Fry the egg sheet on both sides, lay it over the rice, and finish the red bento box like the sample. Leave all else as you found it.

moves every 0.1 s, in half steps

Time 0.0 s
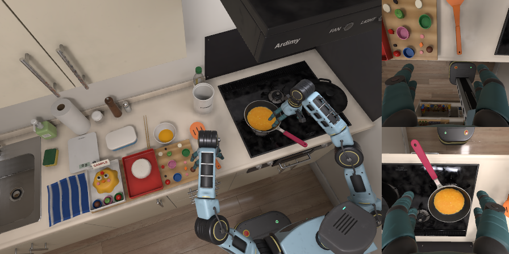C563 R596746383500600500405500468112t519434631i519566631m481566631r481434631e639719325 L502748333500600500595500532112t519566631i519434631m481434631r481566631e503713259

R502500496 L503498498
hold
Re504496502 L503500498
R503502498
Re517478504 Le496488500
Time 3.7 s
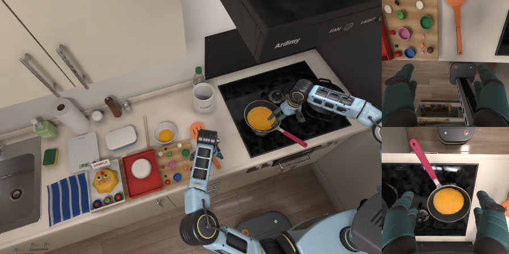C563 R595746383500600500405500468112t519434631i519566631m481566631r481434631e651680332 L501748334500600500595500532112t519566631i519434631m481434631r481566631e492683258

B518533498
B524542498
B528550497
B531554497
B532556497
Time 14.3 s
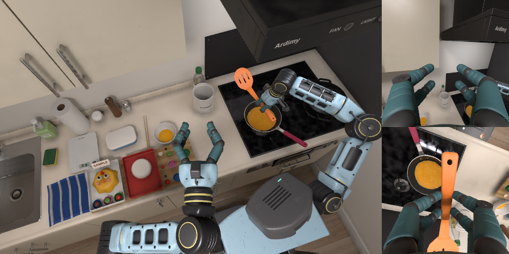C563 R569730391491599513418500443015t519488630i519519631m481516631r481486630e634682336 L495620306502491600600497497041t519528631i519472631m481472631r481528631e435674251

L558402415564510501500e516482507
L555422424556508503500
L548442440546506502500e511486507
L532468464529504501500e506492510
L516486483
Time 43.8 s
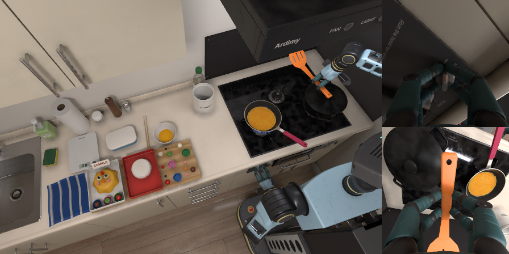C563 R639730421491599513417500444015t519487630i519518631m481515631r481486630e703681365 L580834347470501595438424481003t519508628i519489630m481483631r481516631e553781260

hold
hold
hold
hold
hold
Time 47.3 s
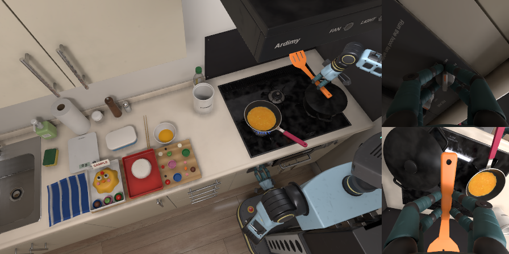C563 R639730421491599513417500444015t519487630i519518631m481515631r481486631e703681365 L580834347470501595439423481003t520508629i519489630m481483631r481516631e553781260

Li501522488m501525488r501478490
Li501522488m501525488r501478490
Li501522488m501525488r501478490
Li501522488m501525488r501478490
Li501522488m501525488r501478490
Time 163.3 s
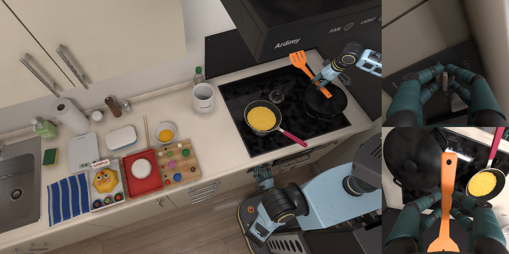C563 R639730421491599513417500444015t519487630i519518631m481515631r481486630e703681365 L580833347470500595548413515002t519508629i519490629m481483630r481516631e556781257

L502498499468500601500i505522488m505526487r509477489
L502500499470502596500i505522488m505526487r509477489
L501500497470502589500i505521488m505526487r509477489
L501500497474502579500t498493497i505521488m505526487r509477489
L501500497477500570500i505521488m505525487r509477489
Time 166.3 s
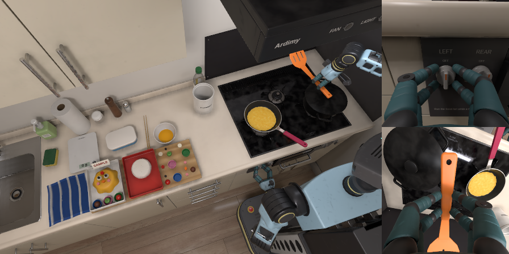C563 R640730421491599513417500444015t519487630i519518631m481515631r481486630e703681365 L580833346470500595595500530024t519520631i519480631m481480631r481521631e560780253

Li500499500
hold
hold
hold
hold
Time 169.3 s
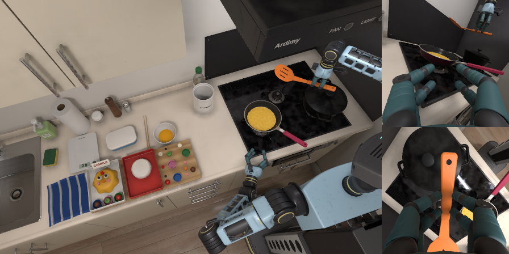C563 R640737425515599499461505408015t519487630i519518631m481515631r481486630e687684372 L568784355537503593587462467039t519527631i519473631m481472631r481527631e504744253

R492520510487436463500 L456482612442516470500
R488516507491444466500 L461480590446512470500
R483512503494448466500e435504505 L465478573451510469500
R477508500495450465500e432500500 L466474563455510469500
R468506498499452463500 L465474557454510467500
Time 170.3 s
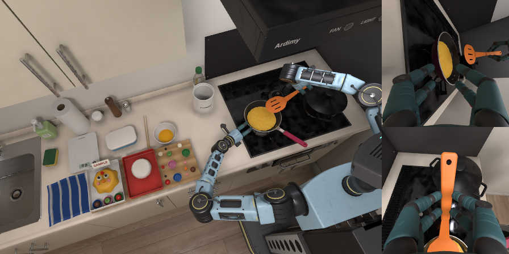C563 R626744426565572524538497408015t519487630i519518631m481515631r481486630e654689372 L553777385568536563544410504039t519527631i519473631m481472631r481527631e496735280

R461556482509492476500 L493516523461516463500
R480540486506498487500 L500518512474512476500
L503512505
R501506494
R504500495500500500500 L503500498
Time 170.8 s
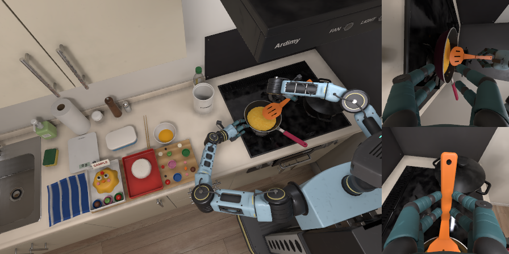C563 R620752424572563530541496409015t519487630i519518631m481515631r481486630e645695371 L552780388580534550528406518039t519527631i519473631m481472631r481527631e498739288

hold
R502498499
hold
hold
hold
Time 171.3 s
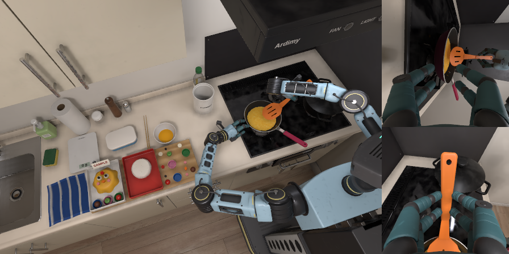C563 R620752424572563529541495409015t519487630i519518631m481515631r481486630e645695371 L552780388579534551528406518039t519527631i519473631m481472631r481527631e498739288

hold
hold
R506500499
R509500499 L504498500
hold
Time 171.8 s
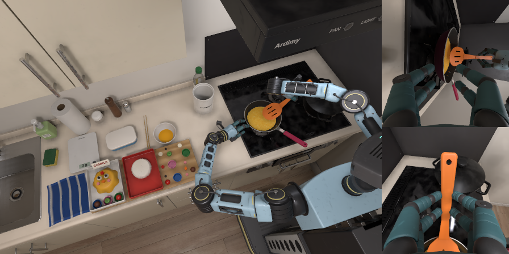C563 R621752424572563529541495409015t519487630i519518631m481515631r481486630e645695371 L552780388579534551528406518039t519527631i519473631m481472631r481527631e498739288

hold
hold
hold
hold
hold
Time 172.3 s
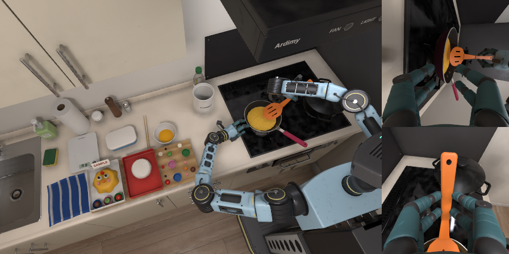C563 R621752424572563529541495409015t519487630i519518631m481515631r481486630e646695371 L552780389579534551528406518039t519527631i519473631m481472631r481527631e498739288

hold
hold
R503500498
R503508498 L507498500
R504516500 L515498505
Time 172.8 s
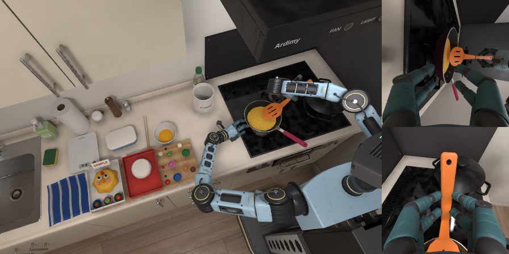C563 R621752424572563529541495409015t519487630i519518631m481515631r481486630e646695371 L552780389579534551528406518039t519527631i519473631m481472631r481527631e498739288

R506528501 L522498510
R506536501 L527498514
R500536496499500503500e487520501 L529498517
R489528490 L529498517
R480520482499500506500 L526498515
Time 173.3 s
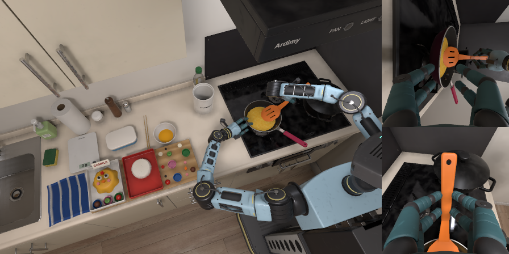C563 R621759424571564529541496409015t519487630i519518631m481515631r481486630e645698371 L558780392579534551528406518039t519527631i519473631m481472631r481527631e500740291

R474514476498500504500 L521500511
R471512476498498504500 L513500506
R471510476498498504500
R471510476498500504500 L504498500
R470510474498500504500t500527484i500459473m500457466r500540471
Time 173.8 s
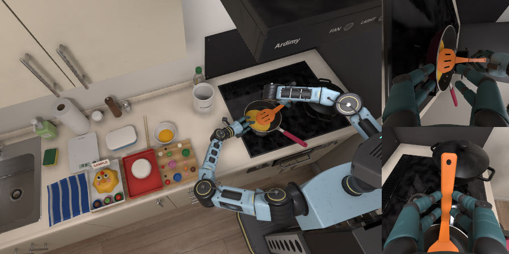C563 R614762419568568528542495409015t519487630i519518631m481515631r481486630e642700370 L560780393579534551528406518039t519527631i519473631m481472631r481527631e500741293

R474508476499500503500
R480506482
R490504487500500500500
hold
hold
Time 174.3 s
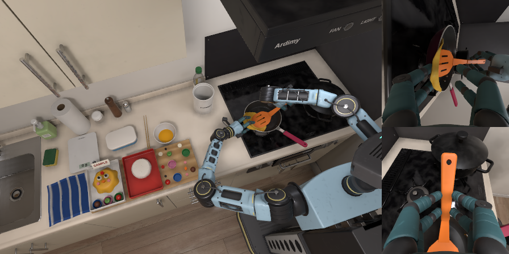C563 R609763416566570527542496409015t519487630i519518631m481515630r481486630e640701369 L560780393579534551528406518039t519527631i519473631m481472631r481527631e500741293

R503500498
hold
hold
hold
hold
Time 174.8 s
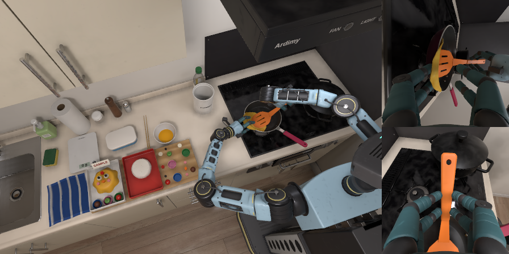C563 R609763416566571527542496409015t519487630i519518631m481515630r481486630e640702369 L560780393579534551528406518039t519527631i519473631m481472631r481527631e500741293

hold
hold
L500500500t500495500i500505500m500505500r500495500
L497502499
L497504499t500495500i500505500m500505500r500495500
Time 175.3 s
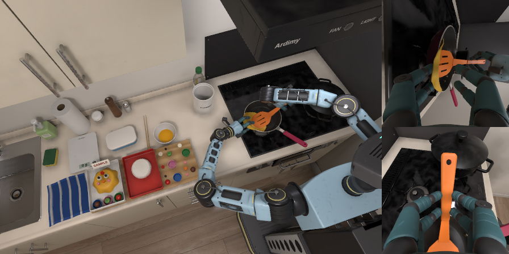C563 R609763416566571527542496409015t519487630i519518631m481515630r481486630e640702369 L560780394579534551528406518032t519524631i519476631m481476631r481524631e500741293

L496506498t500495500i500505500m500505500r500495500
L497506499t500495500i500505500m500505500r500495500
L496506500t500495500i500505500m500505500r500495500
L496504500t500495500i500505500m500505500r500495500
L494504499t500495500i500505500m500505500r500495500
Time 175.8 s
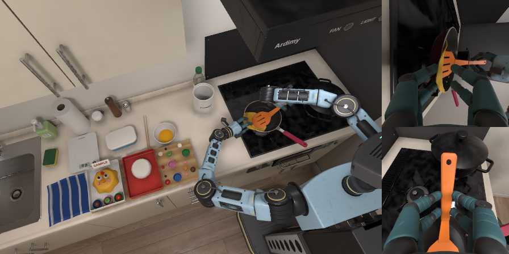C563 R609763416566571527542496409015t519487630i519518631m481515630r481486630e640702369 L558782394579534551528406518018t519516631i519483631m481482631r481517631e501742293

L496504498t500495500i500505500m500505500r500495500
L499506498t500495500i500505500m500505500r500495500
L501506497t500495500i500505500m500505500r500495500
L501506497t500495500i500505500m500505500r500495500
Lt500495500i500505500m500505500r500495500
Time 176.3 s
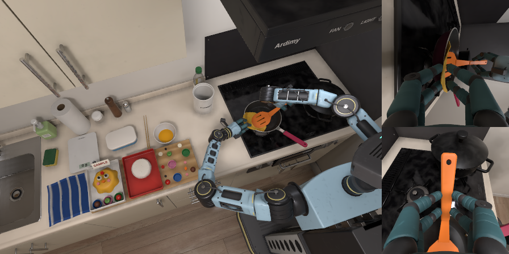C563 R609763416566571527542496409015t519487630i519518631m481515630r481486630e640702369 L558783394579534551528406518003t519508631i519490631m481490631r481510631e501742293

R504498500 Lt500495500i500505500m500505500r500495500
R504488500502500496500 Lt500494500i500506500m500505500r500495500
R508476502 L502496499t500493499i500507499m500506499r500494499
R512458504503500493500 L502488496499500503500t500497499i500503499m500507499r500493499
R520444509503500493500e503472493 L503474493497500507500t500496498i500505498m500504499r500496499
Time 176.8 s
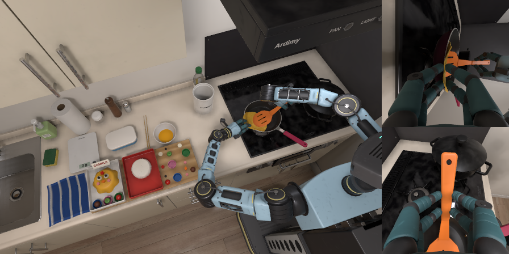C563 R610760417567569527542496409015t519487630i519518631m481515631r481486630e640700369 L557783393579534551529406518000t519506633i519490633m481492633r481508633e501742293

R545430524502500499500e530454503 L504456491491500512500t500491496i500512495m500510495r500490495
R575422538499502506500e564442512 L505438490485502521500t500487494i500518492m500516492r500484492
R600422549495506515500e592442521 L511418495476502538500t500484492i500522489m500520489r500480489
R611428551492514526500e605452522 L518406503467502553500
R612448544492534540500e610468519 L521398508460500565500
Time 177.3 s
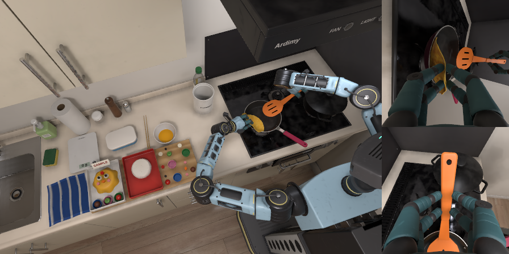C563 R622746424564572525540496409015t519487630i519518631m481515631r481486630e655688372 L558772392573551545543414527000t519506633i519491633m481492633r481507632e497729296

R603466531492552552500 L519396512457498571500
R584480514496566559500i500458472 L518396515454498575500
R564484501502572557500 L518396515456498574500
R543482490509578553500 L518408510460498565500
R527478483513580548500e584490488 L518426506468498550500
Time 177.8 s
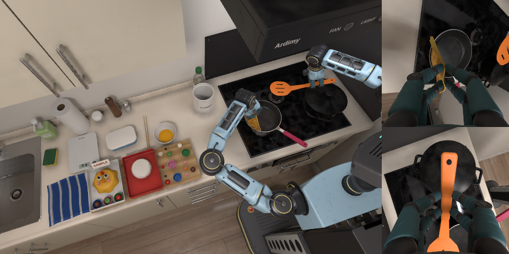C563 R641740428533594501494503400015t519487630i519518631m481515631r481486630e679686374 L562749395531593520578463550000t519505632i519491633m481491633r481507632e507708317

R512472478517582546500e580486481 L512454500479500531500
R504468476520582544500e579484475 L508478498491500515500
R499464475521584541500e579488472
R496466474521582539500e574490468
R495470477518572533500e564494470
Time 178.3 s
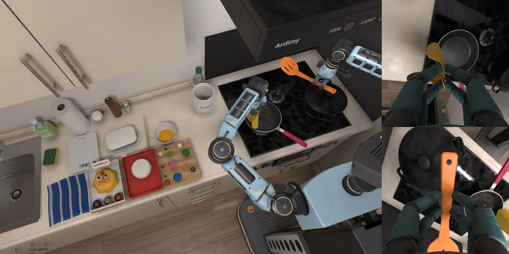C563 R642733424502600506435505424015t519487630i519518631m481515631r481486630e697682368 L563744395518598512582479553000t519505632i519490633m481491633r481506632e513702324

R497476480515556528500e550496474
R500484488509534518500
hold
R498498497499504503500
hold
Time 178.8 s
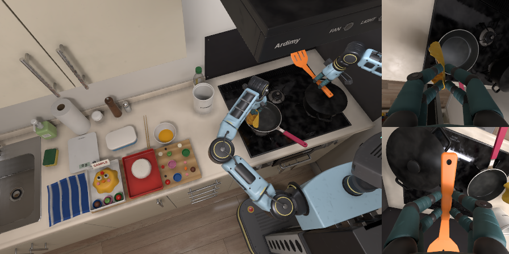C563 R641730422491599513417500444015t519487630i519518631m481515631r481486630e704682364 L563744395518598512582479553000t519505632i519490633m481491633r481506632e514703324

hold
hold
R502498496
L500498496
L498498497
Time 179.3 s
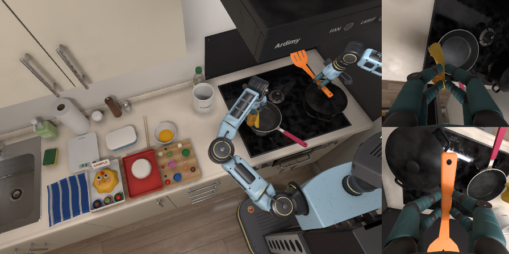C563 R641730422491599513418500443015t519487630i519518631m481515631r481486630e704682364 L563744395518598512582479553000t519505632i519490633m481491633r481506632e513703324

hold
hold
hold
hold
L500500496
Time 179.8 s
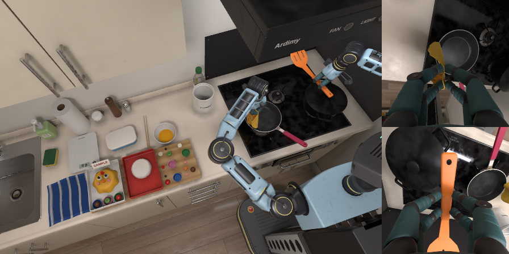C563 R641730422491599513418500443015t519487630i519518631m481515631r481486630e704682364 L563744395518598512582479553000t519505632i519490633m481491633r481506632e513703324

hold
hold
L501498497498498501500
L504496500495482503500e512488509
L509494504490460504500
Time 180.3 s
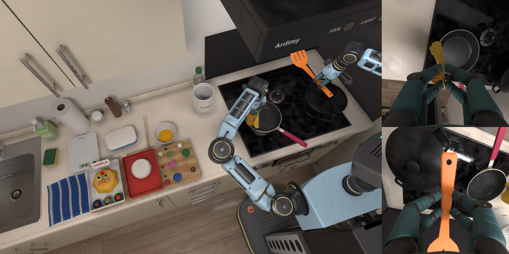C563 R641730422491599513418500443015t519487630i519518631m481515631r481486630e704682364 L563744395517598511581480555000t519505632i519490633m481491633r481506632e514702324

L516492507486434504500
L521492511483414503500
L523494511485400502500
L523496511487396498500
L522496510491394496500
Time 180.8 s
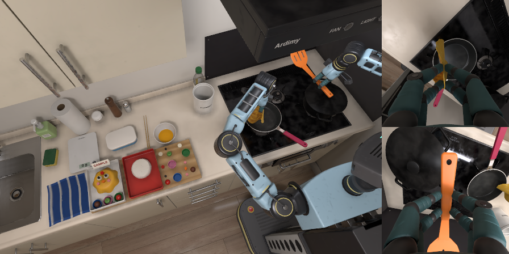C563 R641730422491599513418500443015t519487630i519518631m481515631r481486630e704682364 L567743398510599508534489594000t519505632i519491633m481491633r481506632e520698329

L520496509494394494500
L520498509496394493500e521482511
L521500511499394494500
L523498511499392494500
L523498511500392493500
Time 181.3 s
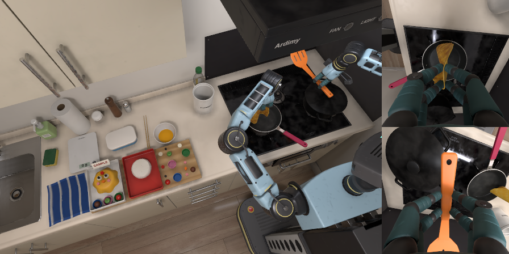C563 R641730422491599513418500443015t519487630i519518631m481515631r481486630e704682364 L571743401507599511456493590000t519505632i519491633m481492632r481506632e525695331

L524498513503394493500
L526498512506394494500
L527498514507394493500
L529498513509394495500
L531498516511394495500
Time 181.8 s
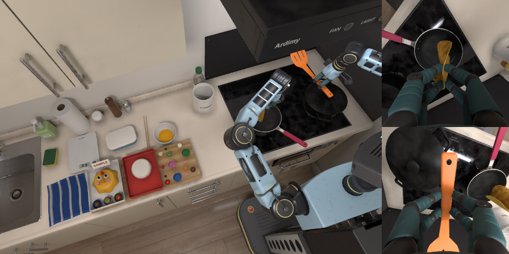C563 R641730422491599513418500443015t519487630i519518631m481515631r481486630e704682364 L577743404500599517405495531000t519505632i519491633m481492632r481506631e531691334

L538498519511394495500
L550498528513400494500
L565498537514410496500
L581502549516432495500
L592504554516454492500
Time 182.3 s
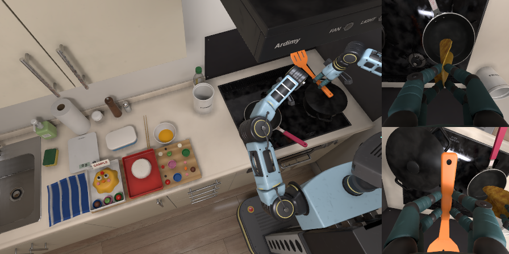C563 R641730422491599513418500443015t519487630i519518631m481515631r481486630e704682365 L589743412489597522408498461000t519505632i519490633m481492632r481506631e547690339

L596510556516476488500
L593516556514490484500
L584528549512500485500
L570540542511504487500
L543546525507504493500
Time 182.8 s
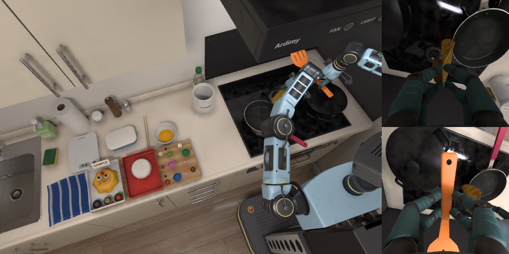C563 R641730422491599513418500443015t519487630i519518631m481515631r481486630e704682365 L607746423494596528413509452000t519505632i519490633m481492632r481506631e568698344

L518546510503502498500
L503532501
hold
hold
hold
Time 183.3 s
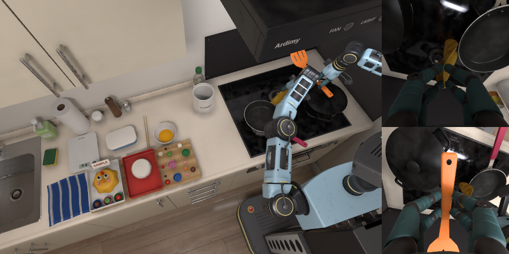C563 R641730422491599513418500443015t519487630i519518631m481515631r481486630e704682365 L611754426496595530413511453000t519505632i519490633m481492632r481506631e571702344

hold
hold
hold
L494498494
hold
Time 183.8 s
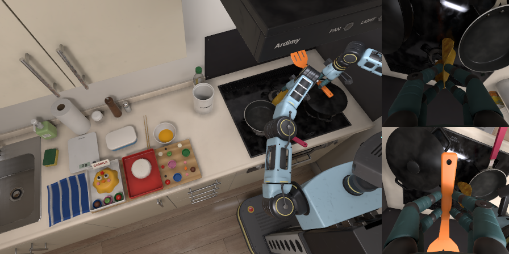C563 R641730422491599513418500443015t519487630i519518631m481515631r481486630e704682364 L611754426496595530413511453000t519505632i519490633m481492632r481506631e571702344

L497498495500498500500
Ri501458471m501457467
hold
hold
L497498495
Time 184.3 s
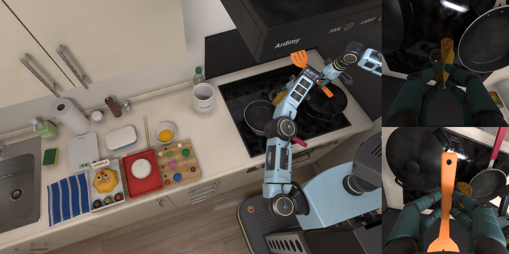C563 R641730422491599513418500443015t519487630i519518631m481515631r481486630e704682364 L611754426496595530413511452000t519505632i519490633m481492632r481506631e571702344

hold
hold
hold
hold
L485504488502500503500
